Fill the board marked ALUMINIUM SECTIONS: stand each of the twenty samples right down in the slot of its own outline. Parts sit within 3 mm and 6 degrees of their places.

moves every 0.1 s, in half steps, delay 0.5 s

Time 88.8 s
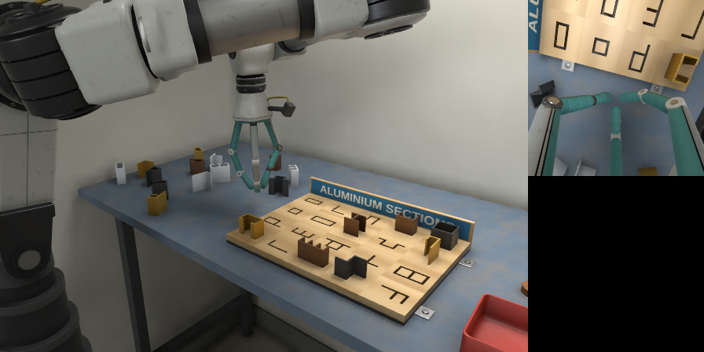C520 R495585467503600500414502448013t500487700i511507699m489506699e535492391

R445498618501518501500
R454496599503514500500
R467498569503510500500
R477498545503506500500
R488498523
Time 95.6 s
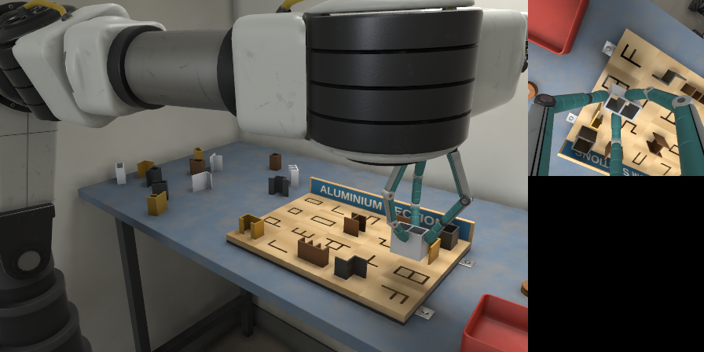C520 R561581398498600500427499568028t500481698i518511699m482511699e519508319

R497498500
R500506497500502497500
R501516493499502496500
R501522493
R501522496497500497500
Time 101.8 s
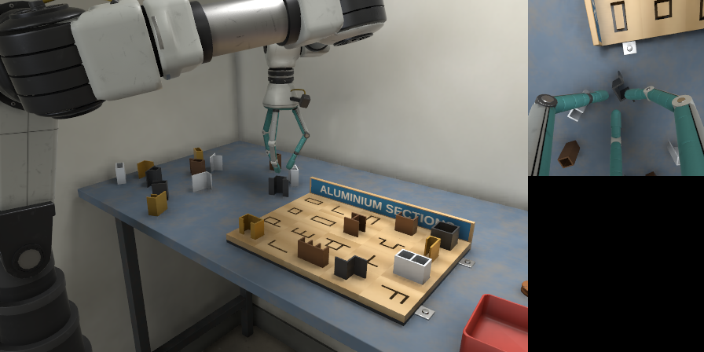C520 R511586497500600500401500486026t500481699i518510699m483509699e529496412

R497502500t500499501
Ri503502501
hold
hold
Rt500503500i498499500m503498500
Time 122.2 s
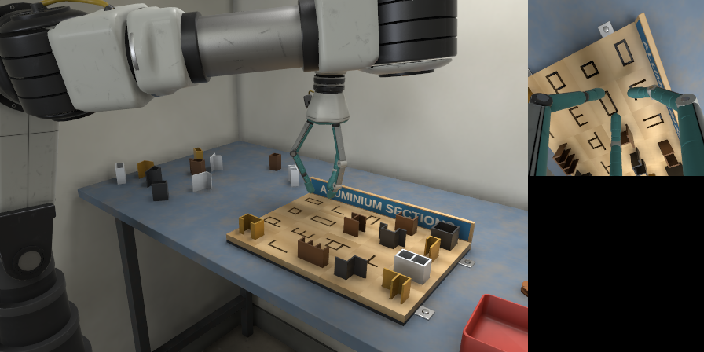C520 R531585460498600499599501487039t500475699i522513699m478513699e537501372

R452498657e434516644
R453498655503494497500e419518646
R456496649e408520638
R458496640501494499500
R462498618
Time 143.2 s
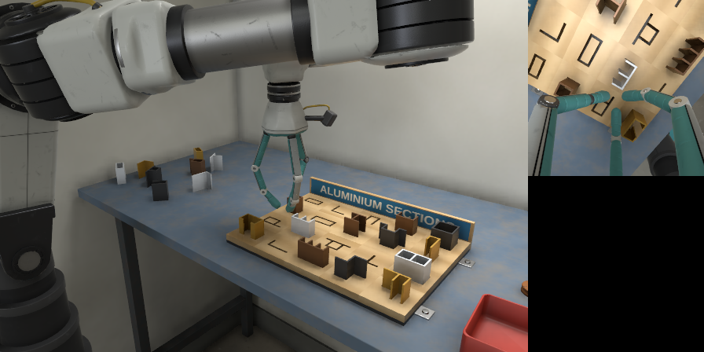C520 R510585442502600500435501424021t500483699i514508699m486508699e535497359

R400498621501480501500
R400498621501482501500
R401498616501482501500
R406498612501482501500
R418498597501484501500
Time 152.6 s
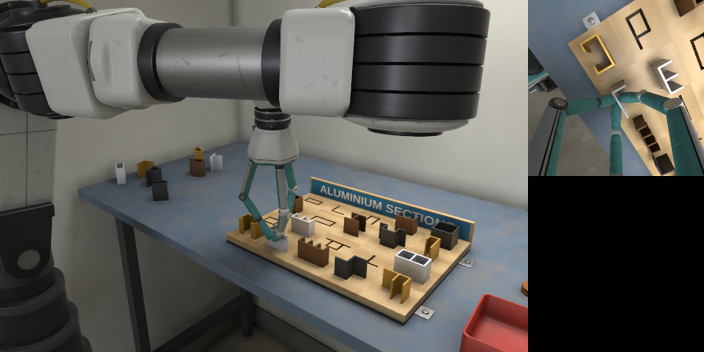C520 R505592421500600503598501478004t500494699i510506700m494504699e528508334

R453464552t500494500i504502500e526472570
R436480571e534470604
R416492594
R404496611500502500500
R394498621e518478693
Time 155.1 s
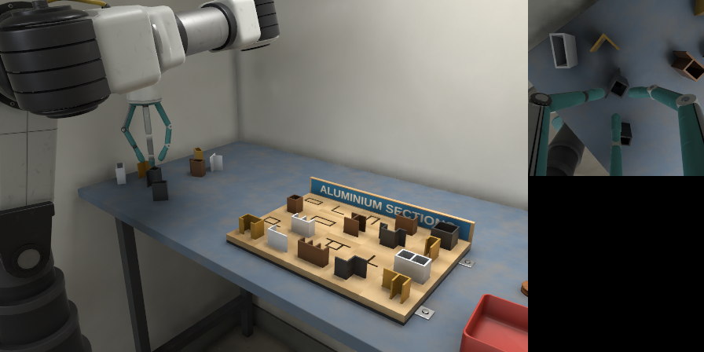C520 R427585513500600499597500476040t500474699i523513700m478513699e493500457

hold
hold
R500500497
hold
hold
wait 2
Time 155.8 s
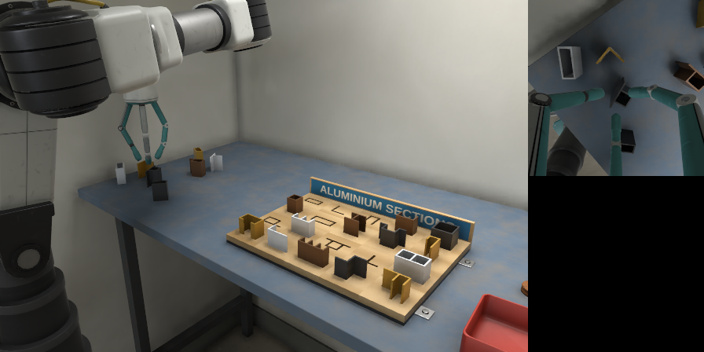C520 R425585516500600500597500476040t500474699i523513700m478513699e491501458

R497502500
R497508500
R497518500
R499526499
R499532499
R499534499
R497528500
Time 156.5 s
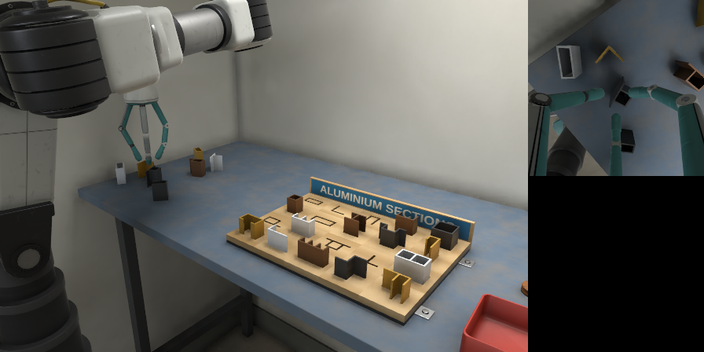C520 R425585516500600500597500476040t500474699i523513700m478513699e491501458

R497518500
R497508500
hold
hold
hold
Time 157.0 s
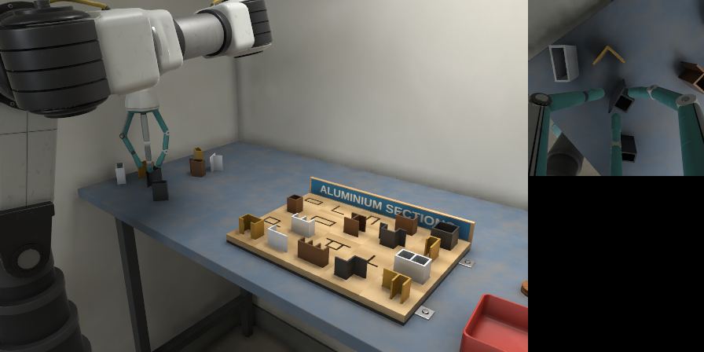C520 R425591516500600499597500476040t500474699i523513700m478513699e491504458

Rt500505500i495497500m504498500
hold
Rt500505500i495497500m504498500
Rt500505500i495497500m504498500
Ri499500500m504497500
Rt500505500m499500500
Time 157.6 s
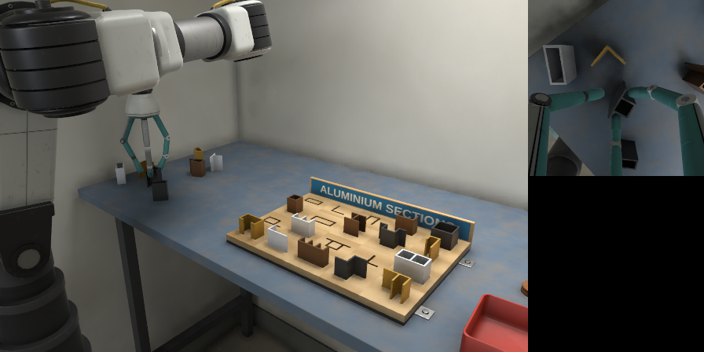C520 R425593516500600500597500476040t500474699i523513700m478513699e491505459

Rt500504500m499501499
Rt500505500i499500499
Rt500504500m500501500
Rt500504500m500501500
Rt500504500
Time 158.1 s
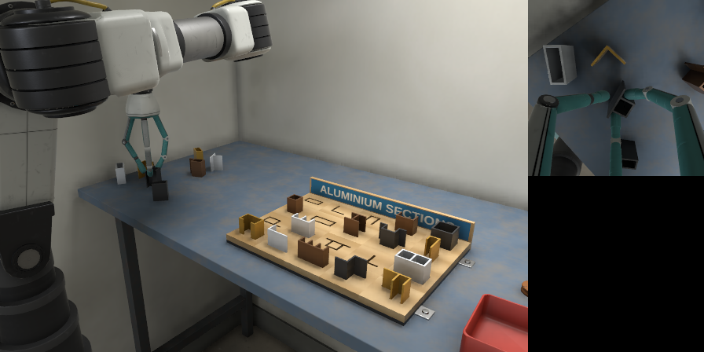C520 R425593516500600500597500476026t500483699i519510700m482510700e491505459

Rt500504500
Rt500504500
Rt500504500
Rt500501499i497498499m503498499
Rt500504498i492495498m508495498
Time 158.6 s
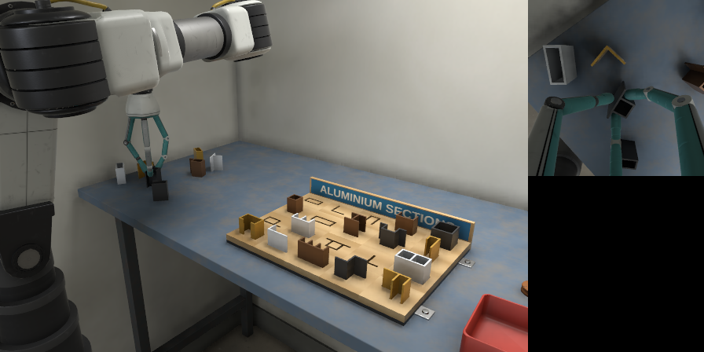C520 R425593516500600500597500476023t500490699i518511699m480511699e491505459

Rt500506497i489494497m510494497
hold
Ri491496497
hold
hold
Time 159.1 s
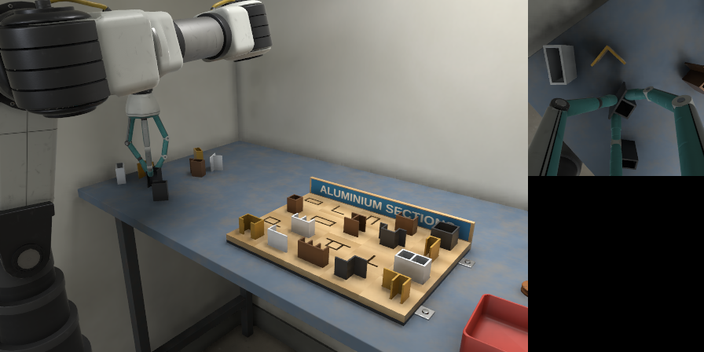C520 R425593516500600500597500476019t500495699i517510699m481511699e491505459

R499490499
R499478499
R506454494500502500500
R514436486500508500500
R533430471501518499500
R553436454500530500500
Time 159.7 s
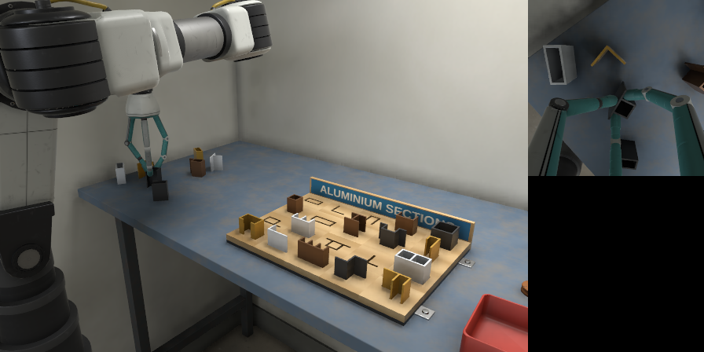C520 R425593516500600500597500476016t500496698i516509699m481510699e491505459

R577452436500542500500
R597472419499554499500
R610486406499562499500
R617494399499566499500
R621498398497566500500e596488378
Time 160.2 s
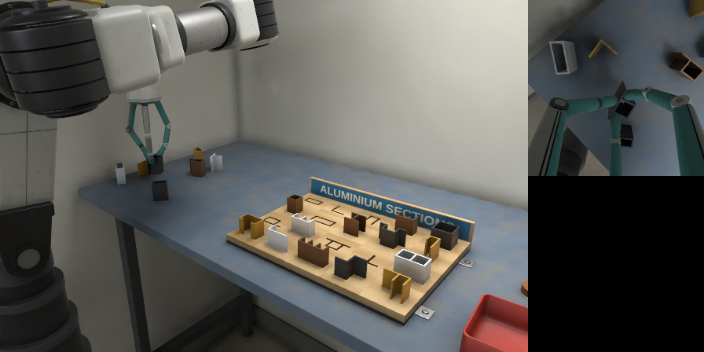C520 R428583513500600500595500470016t500496698i516509699m481510699e494500456

R621498398497566500500e589488368
R620498399497568500500
R617498399499568499500
R618498401497568497500
R620498399496566499500
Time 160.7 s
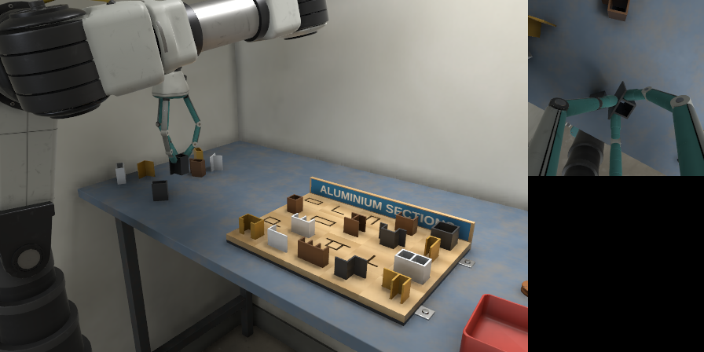C520 R451578494500600501574500433016t500496698i516509699m481510699e514495438

R620498399496566499500e538506342
R620498399497568500500e527508336
R620498399499568499500e514512337
R620498399499568499500e503516340
R620498399497566500500
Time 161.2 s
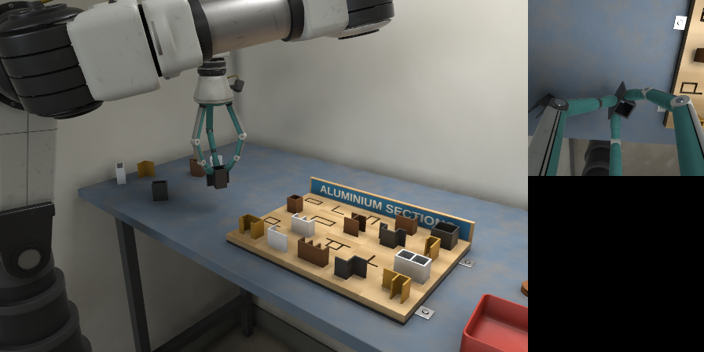C520 R478578472500600500532500405016t500496698i516509699m481510699e531493407

R618498401497566500500
R617498402497566500500t500504499m510496497
R610498406499562499500
R594504419499554499500
R577510433499544499500
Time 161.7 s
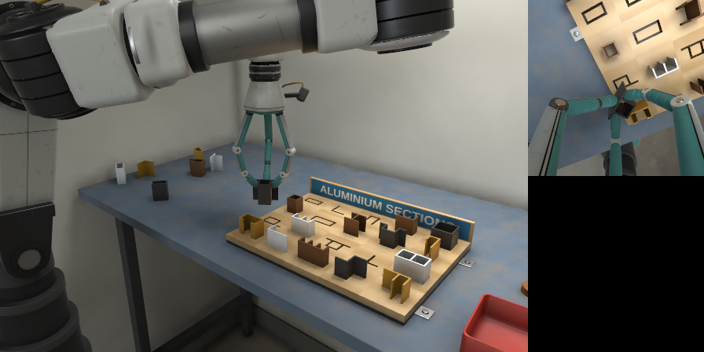C520 R504578449499600499481499402016t500496698i516509699m481510699e536495371

R554524455497532500500
R534532472499520499500
R516530487499510499500e496502487
R503522494e497500494
R497510500
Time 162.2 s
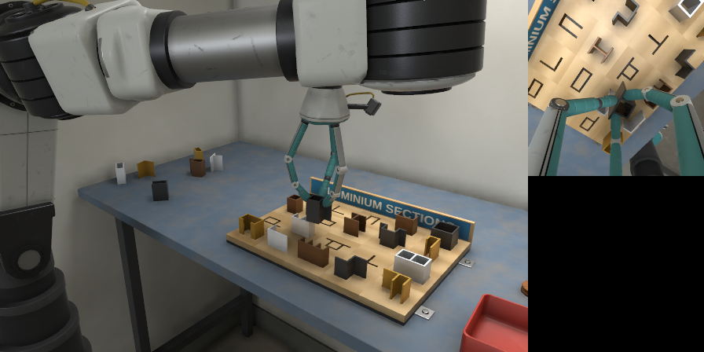C520 R528579429498600499440498420016t500496698i516508699m482510699e531501343

hold
Ri490497497
hold
hold
hold
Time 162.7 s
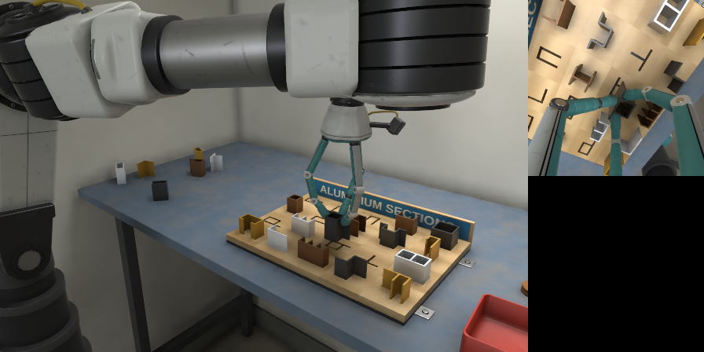C520 R535585424498600499430497429016t500496698i516508699m482510699e529503337

hold
hold
R496496501
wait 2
R500502503499500499500
R504506507
R504510507
R501510507
R499508501
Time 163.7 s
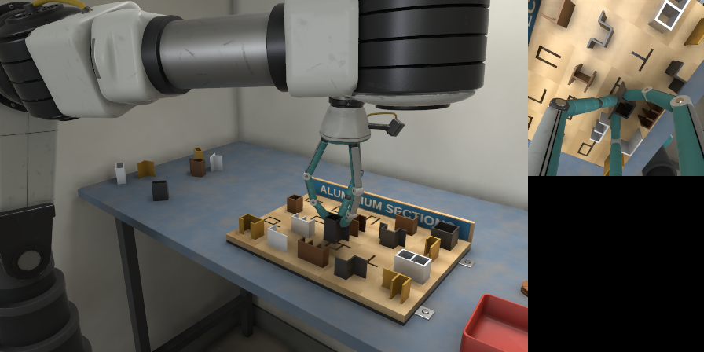C520 R534585424498600498430497428016t500496698i516509699m482510699e529503337

R497506500
R497506500
R497508500
R497510500
R497510500
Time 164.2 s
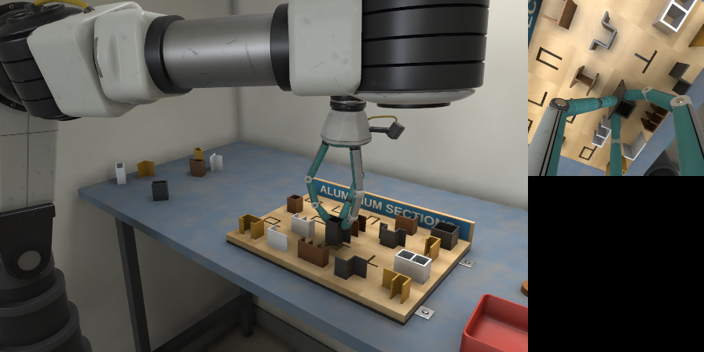C520 R535587425498600498430497428016t500496698i516509699m482510699e530504339

R497510500
R499508501
R499506501
R497504500
hold
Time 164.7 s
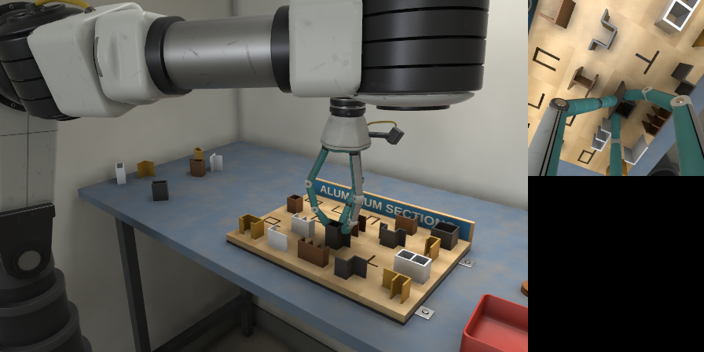C520 R535590425498600498430497428016t500496698i516509699m482510699e530504339

hold
hold
R497498500t500503499i493497498m507497498
Rt500501499i498499499m502499499
R497500500t500499500i501500500m499500500
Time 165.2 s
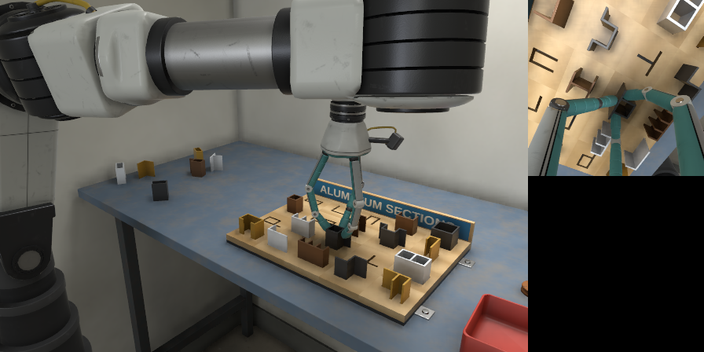C520 R536592425498600498430497428016t500496698i516509699m482510699e530505339

Rt500499500i501501500m499501500
Rt500498500i501501500m499501500
R497496500t500497500i502501500m498501500
R496486501t500492500i505503500m495503500
R494474506t500483501i508505500m492505500
R487462515t500485501i505503500m495503500
R478458532501498499500i501501500m499501500
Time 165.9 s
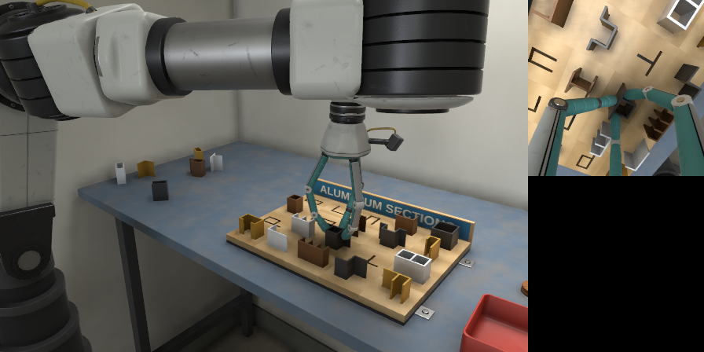C520 R535592425498600498430497428020t500495698i518510699m480511699e530505339

R463466556t500497500i498499500m502499500
R447478580i497499500m503499500
R431490604m503498500e527478608
R421496622m504498500e526476632
R415498634e520478643
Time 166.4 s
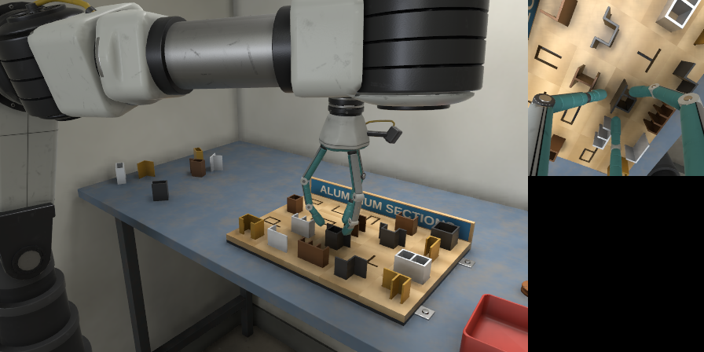C520 R534588427498600498430497429043t500477699i525514699m473515699e530504340

R412498636e510486653
R412498636e500488648
R411498635501498499500e490494647
R411498635e480500645
R410498636e469500645
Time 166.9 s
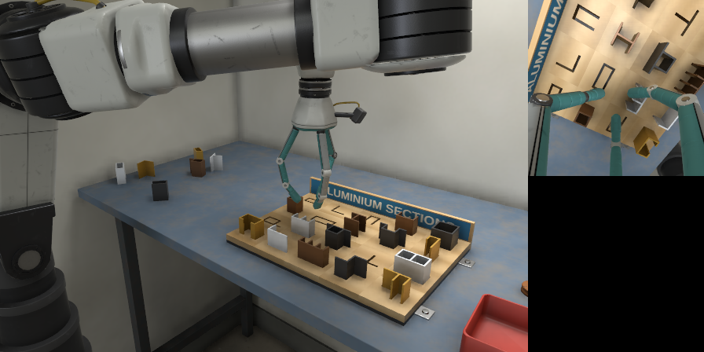C520 R522585447499600498431498428039t500475699i522513699m478513699e535500358

R412498636503500500500
R411496635
R411496635
R412496636504498499500
R412498636
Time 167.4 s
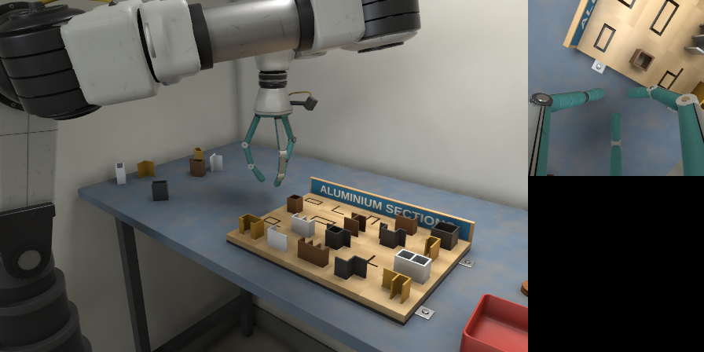C520 R504585477499600498431498427038t500475699i522513699m478513699e535497393

R411498635
R412498633
R417498626
R427498611
R440498590
